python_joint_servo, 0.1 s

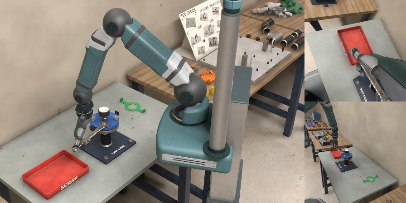R joints 6 45 115 20 -2, 448 -25 160, -60 4 -80, 80 -5 -60, 0, tips 67 94 80, 23 63 92, 5 57 93. Torso joints 816. Base. Camera -112 1333 1333, 19 -81 -55, -97 -23 0
arm.servo_j([0.101, 0.780, 2.007, 0.356, -0.039])
arm.gripper.move(0.000)
arm.move_thumb(0.067, 0.094, 0.080)
arm.move_index(0.023, 0.063, 0.092)
arm.move_middle(0.005, 0.057, 0.093)
torso.move(0.816)
base.move(0.000, 0.000, 0.000)

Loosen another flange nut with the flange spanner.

arm.servo_j([0.085, 0.781, 2.007, 0.356, -0.018])
arm.move_thumb(0.064, 0.096, 0.080)
arm.move_index(0.022, 0.061, 0.091)
arm.move_middle(0.005, 0.058, 0.093)
